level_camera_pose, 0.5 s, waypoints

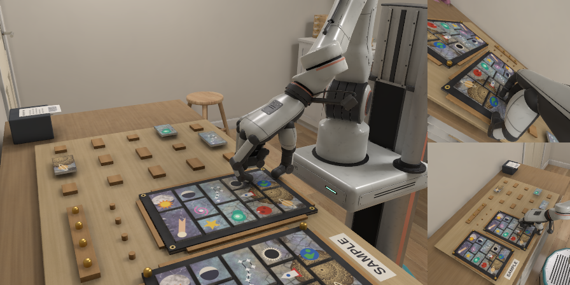R 104 418 768, -8 100 -1, -91 -7 -41, 28, tips 23 32 155, 23 101 157, 9 62 105, -14 59 92, -31 57 83. Base. Camera 442, 0 39 92, 100 0 0
R526604442492600499409493459028t500500500i500500500m500500500r500500500l500500500 B500500500

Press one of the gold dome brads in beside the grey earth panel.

R522596441492600499409493459010t501514500i502488500m500500499r500499501l501498502
